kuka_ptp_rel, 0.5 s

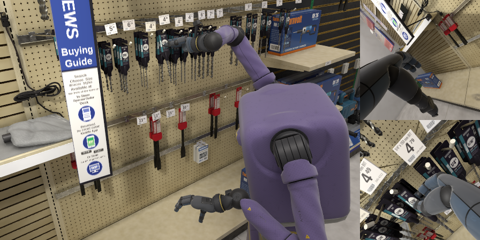R joints 156 23 -100 102 -117 102 4, 563 -141 1309, 97 19 -15, 16 -97 -19, 0, tips 17 34 105, 26 46 106, 7 47 106. L joints -10 39 -17 144 -20 -56 50, 433 248 777, 51 0 -86, -86 1 -51, 83, tips 17 11 104, 26 -92 107, 7 -92 107. Torso joints 215. Camera 336 1144 1613, 12 -89 -45, -99 -13 -2

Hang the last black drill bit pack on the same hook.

R: PTP_REL {A1 1.22, A2 -3.97, A3 -8.63, A4 1.49, A5 -9.06, A6 3.59, A7 3.02}
R: GRIP(0.4)
R: SET_thumb({thumb_x -2.6, thumb_y -23.7, thumb_z 12.8})
R: SET_index({index_x 0.0, index_y 15.9, index_z 10.1})
R: SET_middle({middle_x 0.0, middle_y 9.7, middle_z 4.6})
L: PTP_REL {A1 -0.01, A2 0.03, A3 0.03, A4 0.12, A5 0.02, A6 -0.08, A7 -0.01}
